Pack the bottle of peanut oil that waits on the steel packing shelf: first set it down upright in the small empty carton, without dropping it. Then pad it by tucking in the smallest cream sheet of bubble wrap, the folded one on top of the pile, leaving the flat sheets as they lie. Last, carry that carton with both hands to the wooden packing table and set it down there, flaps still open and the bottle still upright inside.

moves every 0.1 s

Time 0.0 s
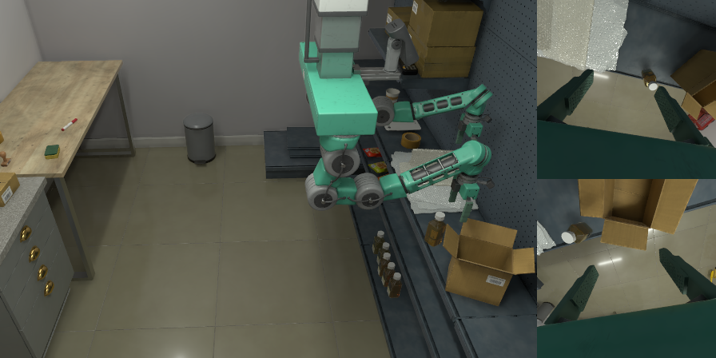C537 R676783580500600500504500400104e588756575 L709775669500600500504500400104e618734683

hold
B498504497
B492515489
B486529478
B480541468
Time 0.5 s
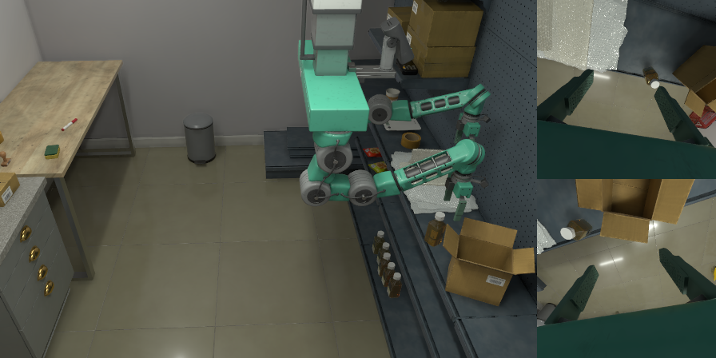C537 R669783582500600500500500400104e583756580 L706775670500600500500500400104e617734686

B477549463
B475551461
B477548464
B481538470
B487526480
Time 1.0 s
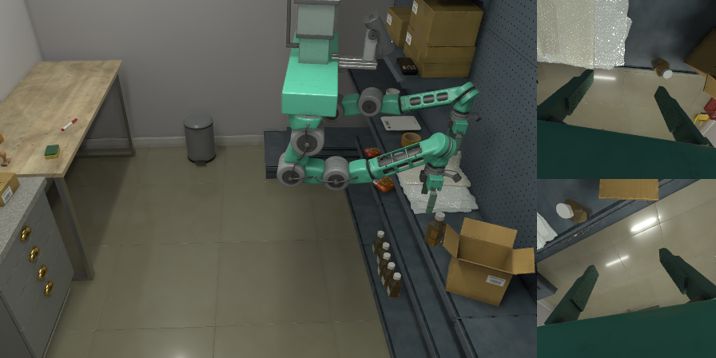C537 R649783593500600500487500401104e564756602 L698775676500600500487500401104e611734703

B494511491
hold
hold
hold
hold
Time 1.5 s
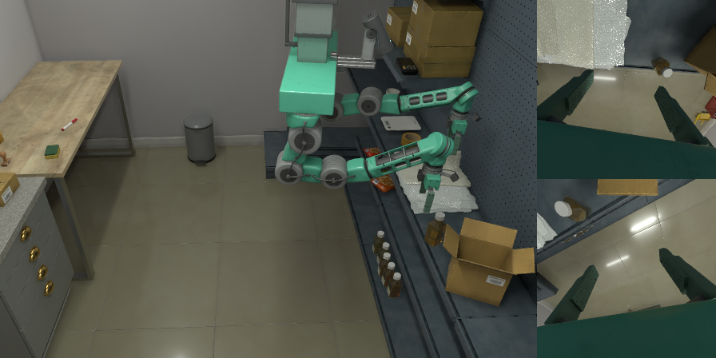C537 R649783593500600500486500401104e562756604 L698775675500600500486500401104e611734704

hold
hold
R505501505500500499462
R512502512500500498500
R524504523499500496500
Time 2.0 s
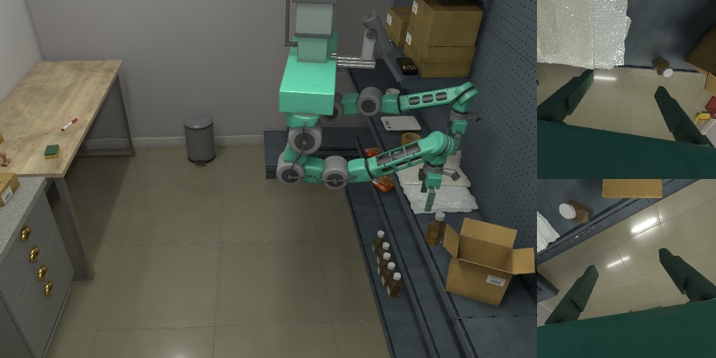C537 R651784596502600500486500401101e563757605 L698775675500600500486500401104e611734705

R533505531499500494500
R541507538499500492500e525514510 Le500499500
R544507541499500492500
R545507543499500491500
R545506542499500491500
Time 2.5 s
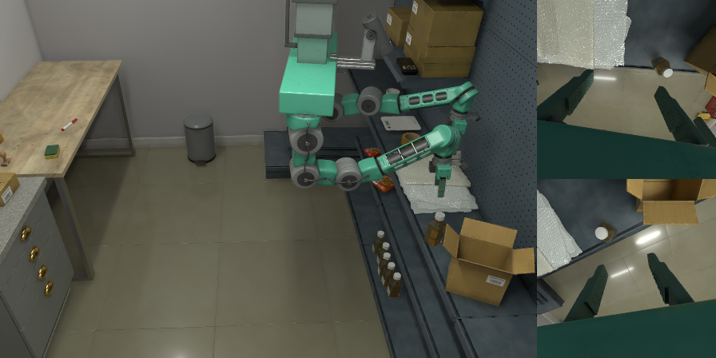C537 R671787615514599498486500401066e575763610 L698775675500600500486500401104e610734705

R543507541499500491500
R540507537499501492500
R530504528500501494500
R520503519500500496500
R510502509
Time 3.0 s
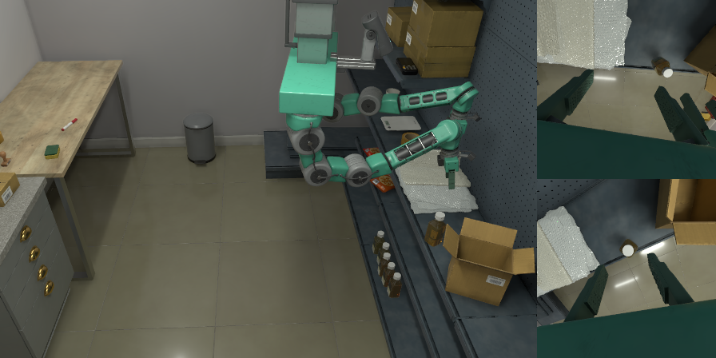C537 R686789629523597496486500401066e585763617 L698775675500600500486500401104e611734705

hold
R501500500500500499500
hold
hold
R500501500 L500502500
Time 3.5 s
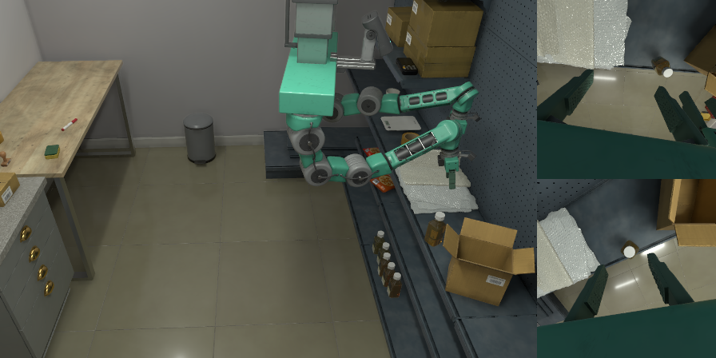C537 R687790629524597496486500401066e585763617 L698775675500600500486500401104e611734705

R500507500e499505500 L500507500e500508500
R500516500e499514500 L500516500e500516500
R499524500e499522500 L500524500e500524500
R499529500e499527500 L500529500e500528500
R500531500e498528500 L500530500e500530500
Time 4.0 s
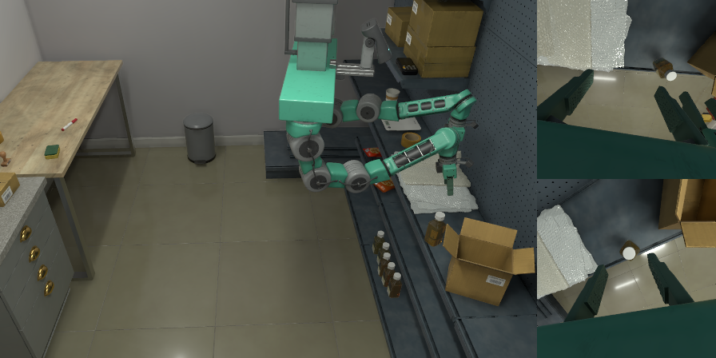C537 R687799629524597496485500401066e585770617 L698785675500600500486500401104e611742705

R500529500e499527500 L500528500e499528500
R500525500e500526500 L500525500e500525500
R500524500e500526500 L500525500e500525500
R500525500e500526500 L500525500e500525500
R500523500e500524500 L500522500e500523500
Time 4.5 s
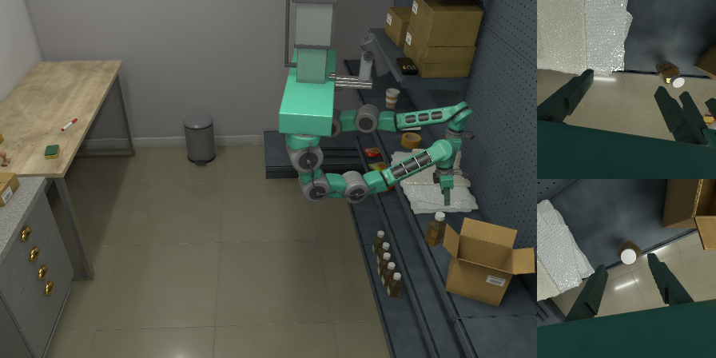C537 R687812629524597496486500401066e585784617 L698798675500600500486500401104e610756705

R500516500e501519500 L500515500e501517500
hold
hold
hold
hold
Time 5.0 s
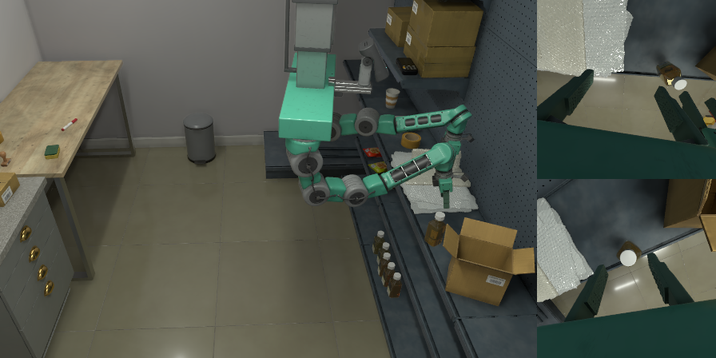C537 R687815629524597496486500401066e585788617 L698800675500600500486500401104e611760705

hold
R500501500
R500506500
R500512500
R499523501
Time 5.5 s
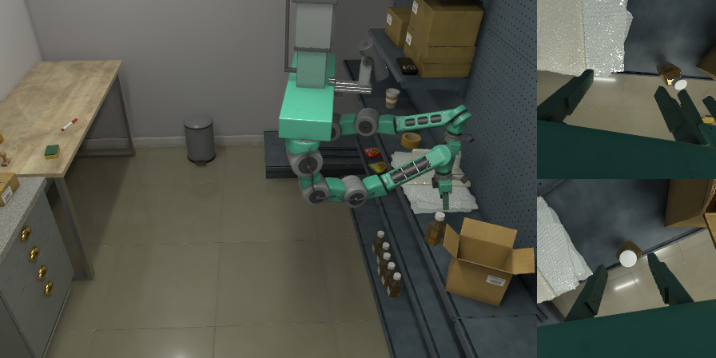C537 R687818629524597496486500401066e585789617 L698800675500600500486500401104e611760705

R499531501500500500486
R499533501
R500530500
R501526500
R500525500
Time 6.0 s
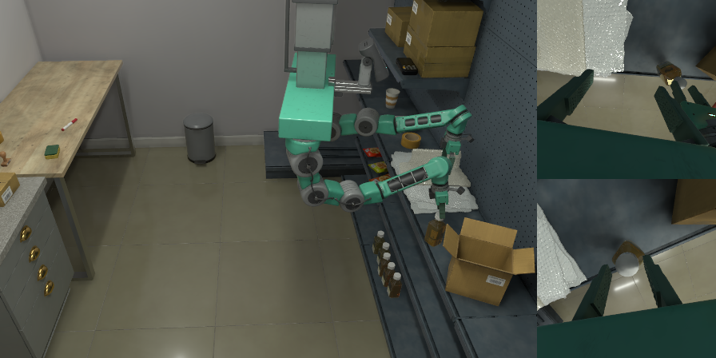C537 R687833630524597496486500401052e582795616 L698800675500600500486500401104e611760705

R500521500
R500516500
R500509500
hold
hold
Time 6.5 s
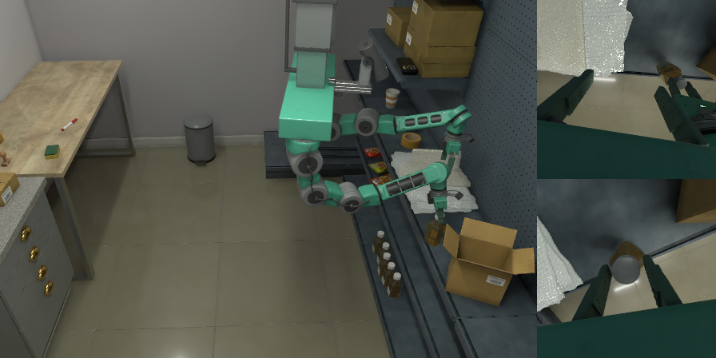C537 R687838630524597496485500401052e581797616 L698800675500600500486500401104e611760705

R500500500500500500460
R500500500500500500460
R500500500500500500460
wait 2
R500500500500500500460
R500500500500500500460
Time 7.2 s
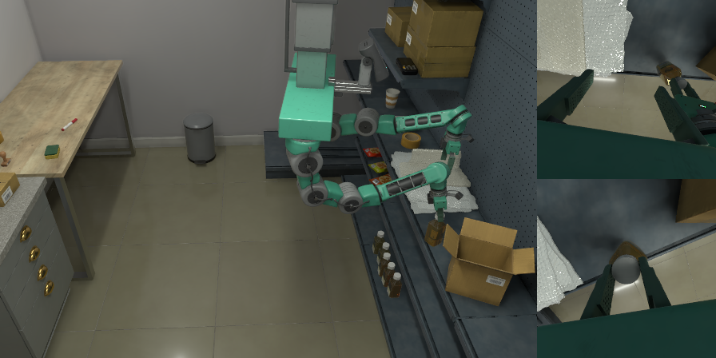C537 R687838630524597496485500401038e581797616 L698800675500600500486500401104e611760705

R500500500500500500490
R500500500501500500490
R500500500501500500490
hold
R500500501500500500500
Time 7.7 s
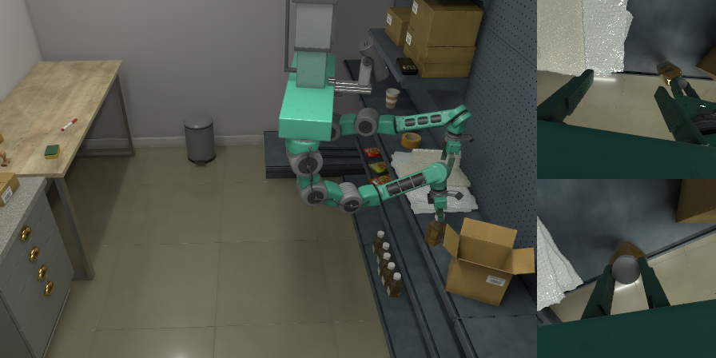C537 R687838630524597497485500401037e580797616 L698800675500600500486500401104e611760705

hold
hold
hold
R500492500
R500482500
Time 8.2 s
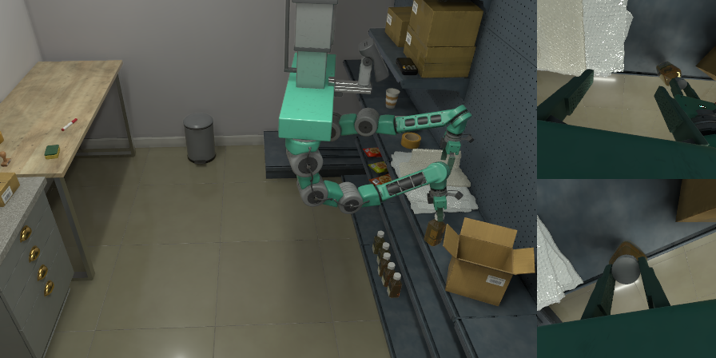C537 R686837630523597497486500401037e581797616 L697800675500600500486500401104e611760705

R501465500
R502451500
R502441500
R501438500
R500437500
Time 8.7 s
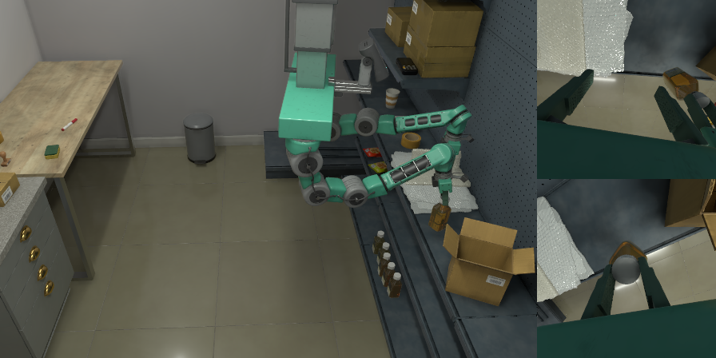C537 R687813630524597497485500401037e585789617 L698800675500600500486500401104e611760705

R500436500
R501436500
R501437498
R502439491500501500500
R503444482500502500500
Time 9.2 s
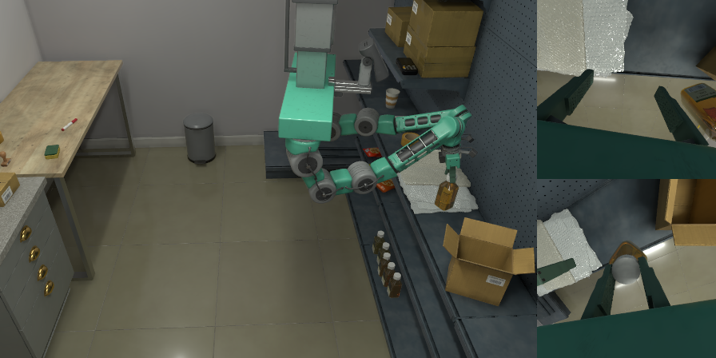C537 R687782628524597497485500401037e592772618 L698800676500600500486500401104e611760705

R506456466500504500500
R508469452500506499500
R509484442500507499500
R510493439499507500500
R510498439499507500500
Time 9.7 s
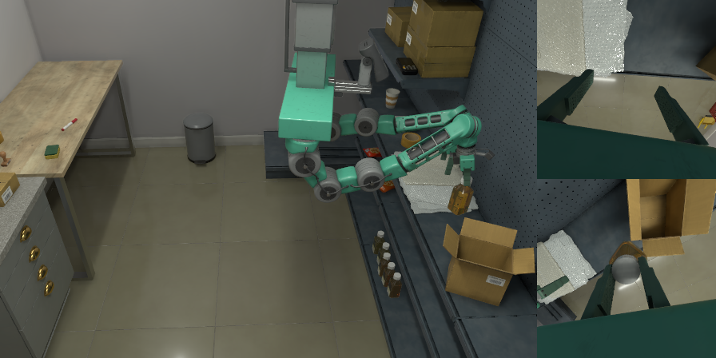C537 R691772603523597494475500403037e597762609 L697800675500600500486500401104e611760705

R510499439500507500500
R510499439500507499500
R510500438500507500500
R510507441499507500500
R509517446500507500500
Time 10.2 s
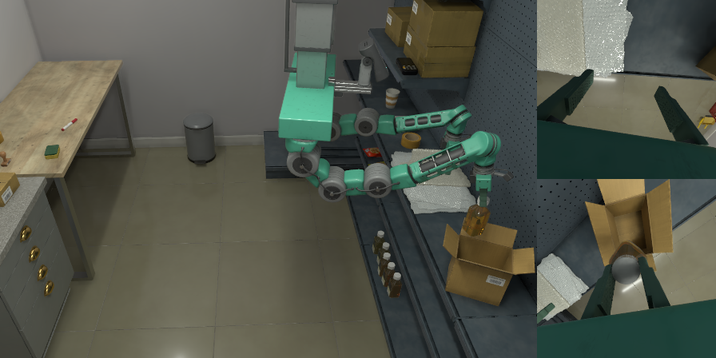C537 R696774574522597491464500407037e602760596 L698800675500600500486500401104e610760705

R506532463
R503541479500502499500
R501539493
R501527499
R501512500
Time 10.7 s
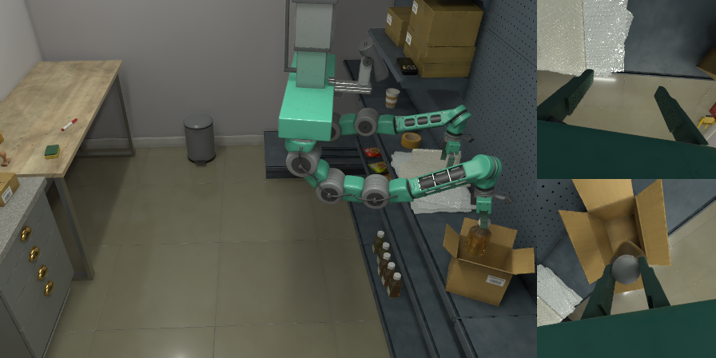C537 R697790566522597491461500408037e601769592 L697800676500600500486500401104e611760705

hold
hold
hold
hold
hold
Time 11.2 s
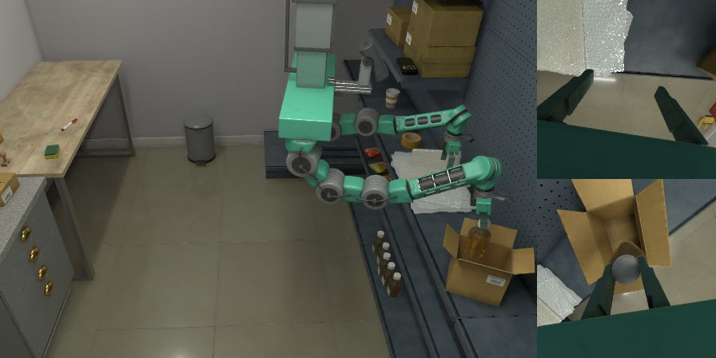C537 R697790566522597491461500408037e600770592 L698800675500600500486500401104e611760705

hold
R501498500
hold
hold
hold
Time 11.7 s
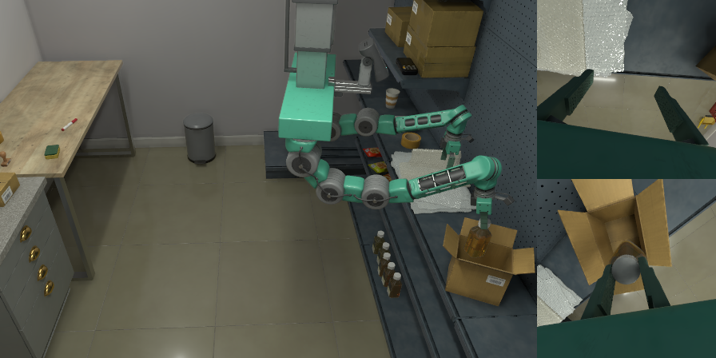C537 R697790566522597491461500408037e601770592 L698800675500600500486500401104e611760705

R500506500
R500514500
R500529501
R500539501
R500551501
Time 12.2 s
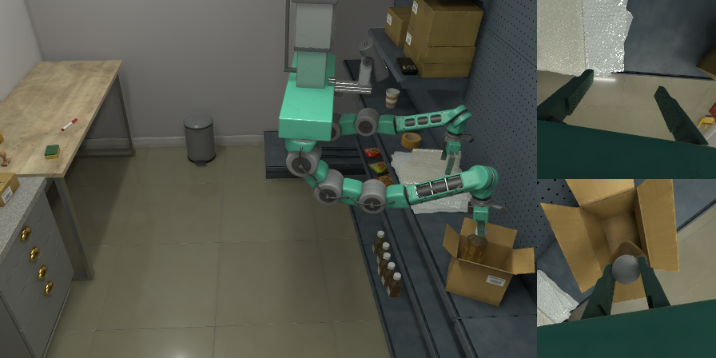C537 R697803566522597491461500408037e599776592 L698800675500600500486500401104e611760705

R500554500
R500556500
R500555499
R500547500
R500537500
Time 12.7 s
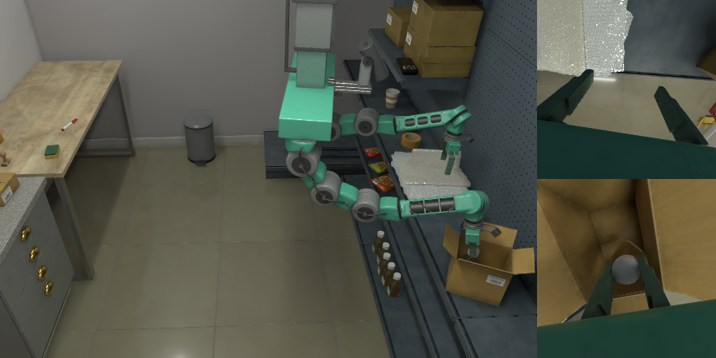C537 R697829566522597491461500408037e594787593 L697800676500600500486500401104e611760705

R501524500
R501517499
R500512499
R500510500
R500506500
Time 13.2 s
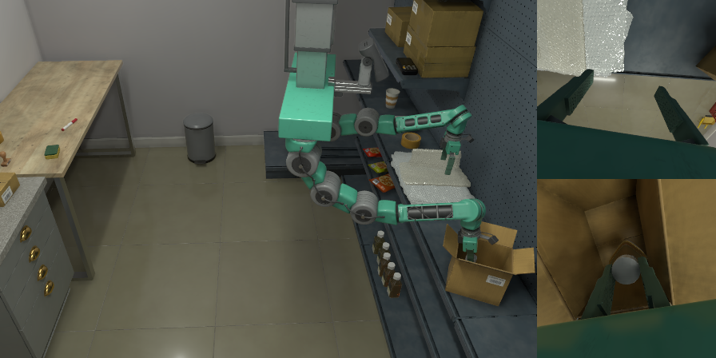C537 R697837566522597491461500408037e593790594 L698800675500600500486500401104e611760705

hold
hold
hold
R500502500500501500516
hold
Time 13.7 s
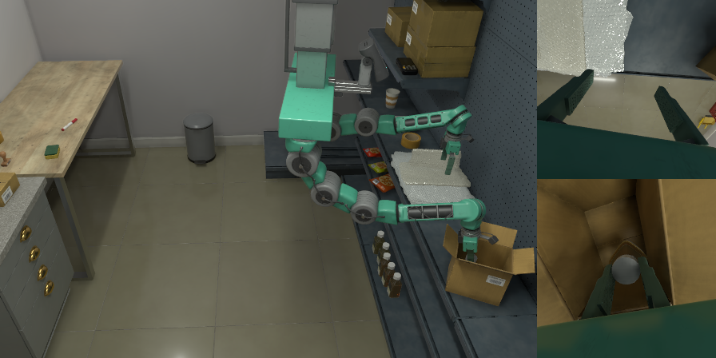C537 R698837566522597491460500408037e593790594 L698800675500600500486500401104e611760705

R500502500500500500500
hold
hold
hold
R500495500 L501501503500500500476
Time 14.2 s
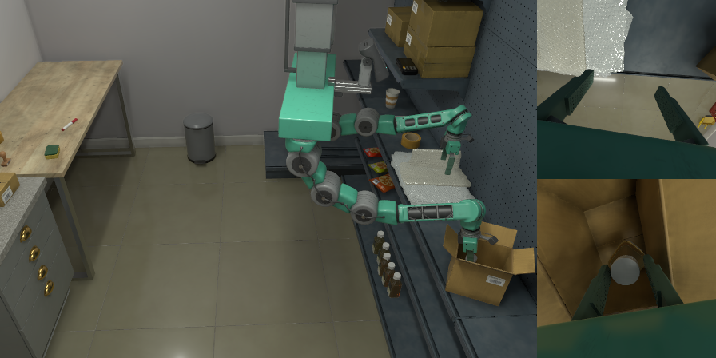C537 R698837566522597491460500408053e593790594 L698800675500600500486500401104e611760705

R500488500 L502502509
R500476500 L504505520500499500500
R501462500 L507507533500498500500
R501449501 L509510544500498500500
R501442501 L510512551500498500500
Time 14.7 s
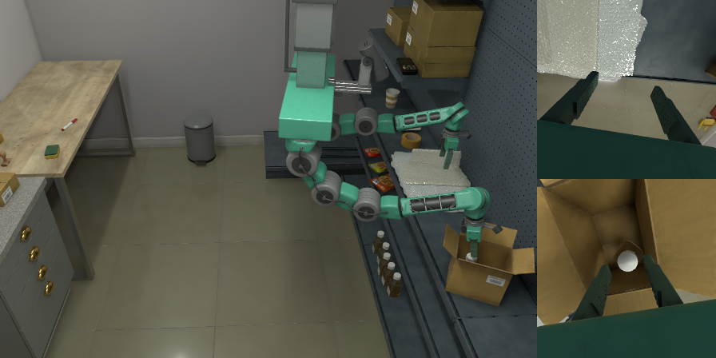C537 R698821566522597491460500408053e595786593 L700804689500600500488500401084e611762710

R498444510502499501529 L510513553500498500500
R493451524506498503500e506485500 L510514555500498500500e502504522
R488467542510497504500 L511513554500498500500e503501522
R484483555513496505500 L511512555501497500500
R482496562514495506500 L511512554501497500500
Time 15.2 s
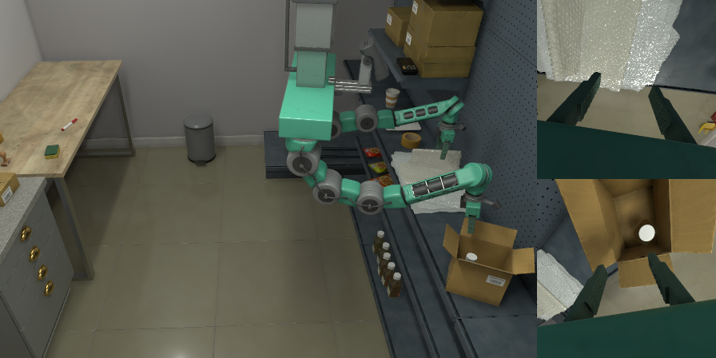C537 R693803583518598505465511407072e597780595 L706810716500600500492500400080e613764720

R481501565515495507500 L510514555
R481501563514495507500 L510514555500498500500
R483501559512496505500 L511512555500497499500
R486501548508497504500 L511512552
R489501534505499502500 L509511549500498499500
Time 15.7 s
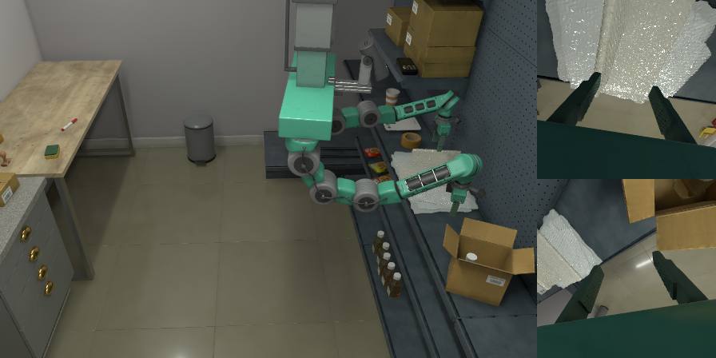C537 R685803610509597524469525408082e594782602 L710816743500600500496500400080e617765731

R494501520 L508510540500498500500
L506507529
R499500502 L504504515
L502501506
hold
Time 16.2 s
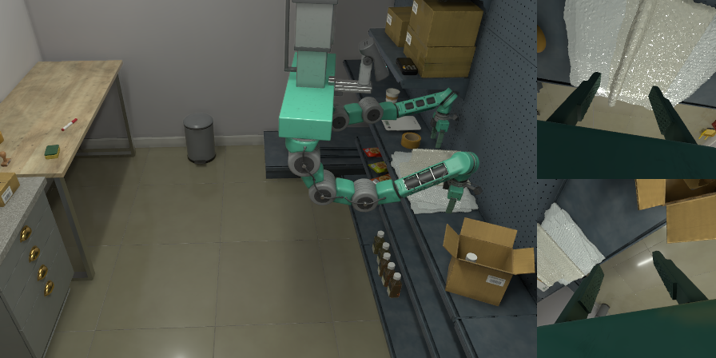C537 R683803614509596525469526409082e593783604 L712819753500600500498500400080e620763737

hold
L500500500
L500501500
L503507501500502500500
L507515502500503500466
L510525502500505500500
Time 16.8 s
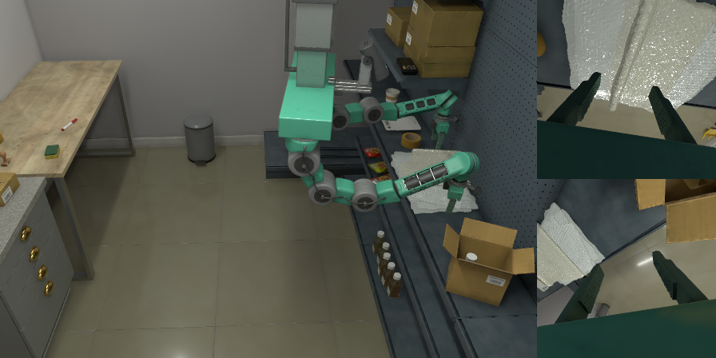C537 R683803614509596525469526409082e593783604 L714823753500600500495500400080e621763737

L510532502500505500500
L507536501
L504535501500501499500
L501530500
L500524500
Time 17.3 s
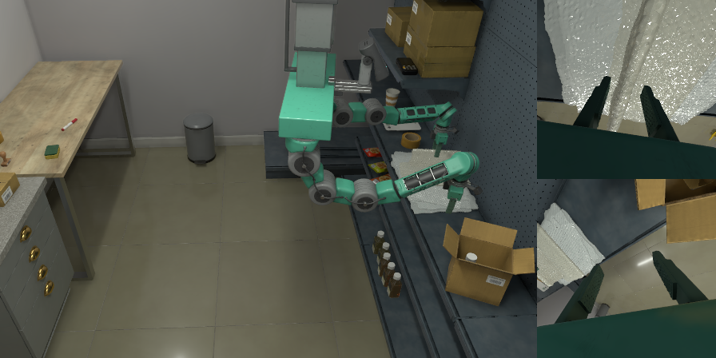C537 R683803614509596525469526409082e593783604 L716839754500600500491500400046e624765738

L501513500
hold
hold
L500500500500500500460
L499500500500500500460
L500500500500500500460
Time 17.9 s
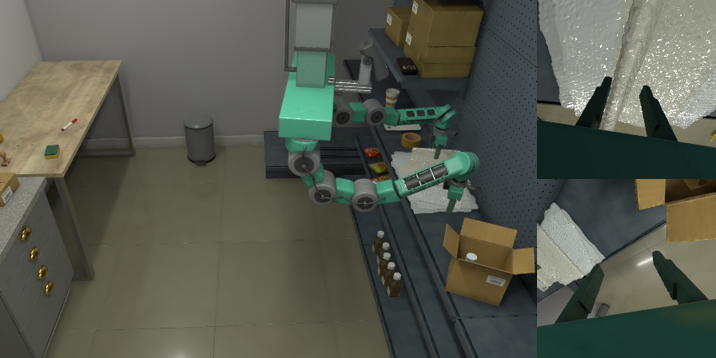C537 R683803614509596525469526409082e593783604 L717841754500600500491500400046e624766738

L500500500
L500500500500500500460
L500499500500500500467
hold
hold
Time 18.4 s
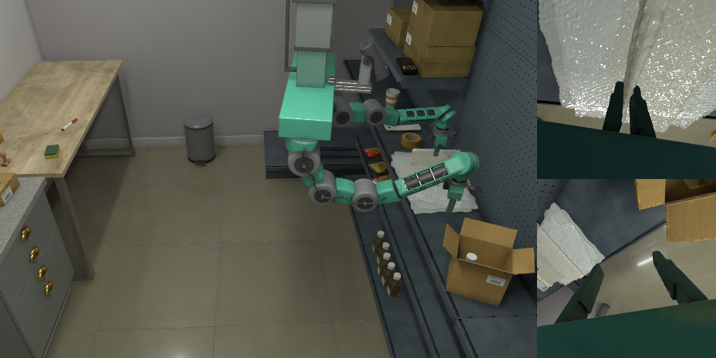C537 R683803614509596525469526409082e593783604 L716841754500600500491500400012e624766738

L500500500
hold
hold
hold
hold
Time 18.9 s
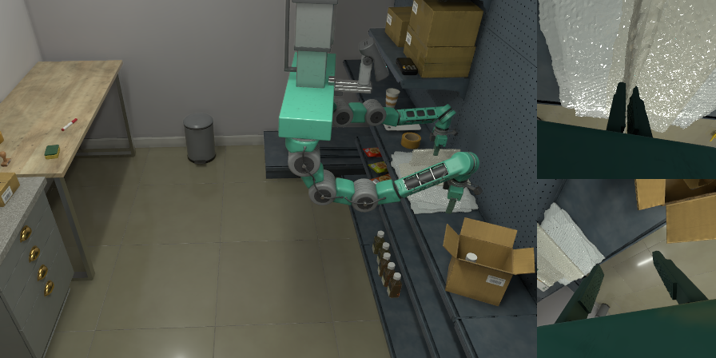C537 R683803614509596525469526409082e593783604 L717841754500600500491500400006e624766738

hold
hold
L500493499
L499483498
L498468497
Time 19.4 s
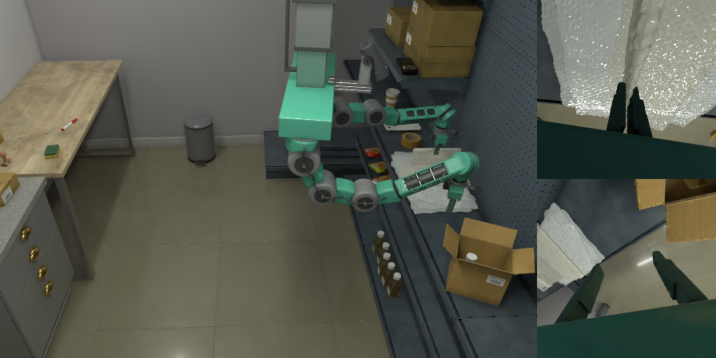C537 R683803614509596525469526409082e593783604 L717838754500600500491500400006e623766738

L497457496
L497447494
L496442491500501501500e498487496
Re500501500 L493444482500504501500e497487492
L491449472500506501500
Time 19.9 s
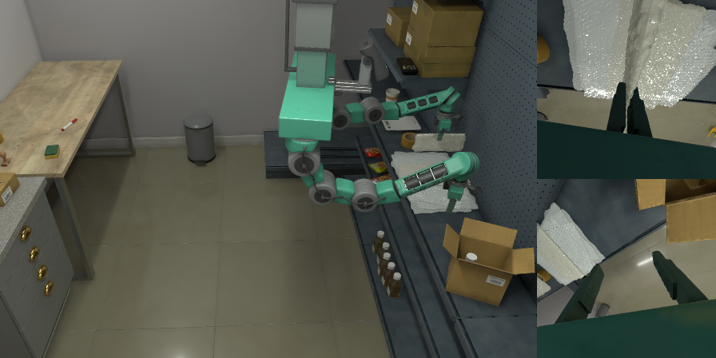C537 R683803614509596525469526409082e593784604 L715813750501600500489500401006e621762736

L489461459500510501500
L487473449500512501500
L486487443500515501500
L486494441500515500500
L486497440499516500500
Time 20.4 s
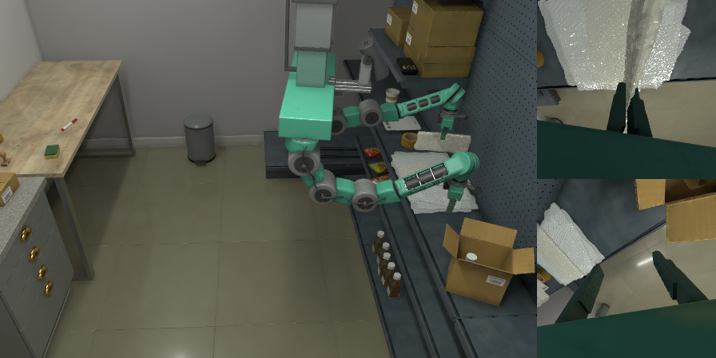C537 R683803614509596525469526409082e593784604 L709801726500600501470501405006e617761725

L486497440499516501500
L486498441500516501500
L486498441500516500500
L486498440500516500500
L486497440500516500500
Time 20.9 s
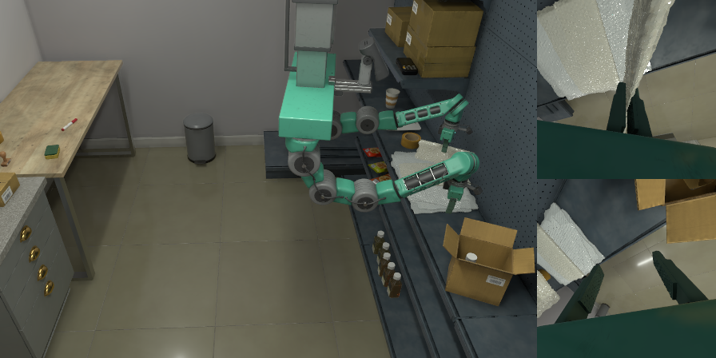C537 R683803614509596525469526409082e593784604 L702800697500600500446501416006e613763713

L487497441500516501500
L487497442499515500500
L487498444499515500500
L488498449499514500500
L491499461500511500500
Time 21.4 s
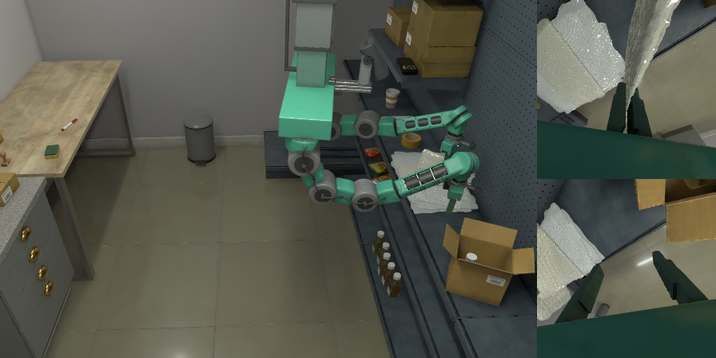C537 R683803614509596525469526409082e593784604 L696799669500600500427500432006e611761701

L495499474500507500500
L497499488
L499499496
L500500500500501500500
hold
hold
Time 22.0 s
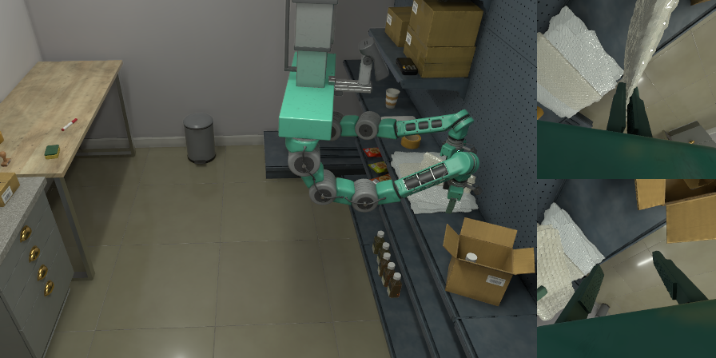C537 R683803614509596525469526409082e593784604 L694798662500600500423500436006e611761698

L500500500500501500500
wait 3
B502496500
B505488498
B510476496
B514465494
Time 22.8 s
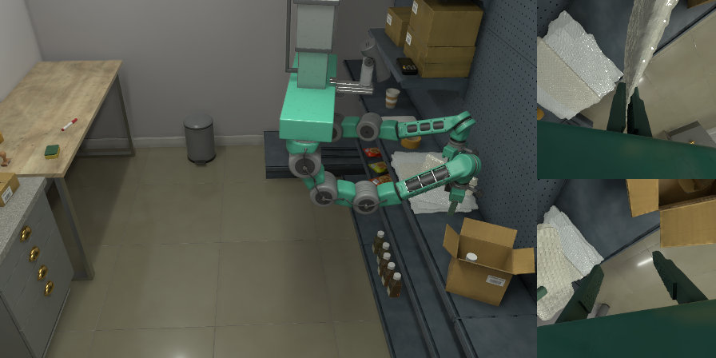C537 R684803610509596525469527409082e594784598 L695798659500600500422500437006e612761693

B518456493
B521449492
B523444491
B525440490
B526438490
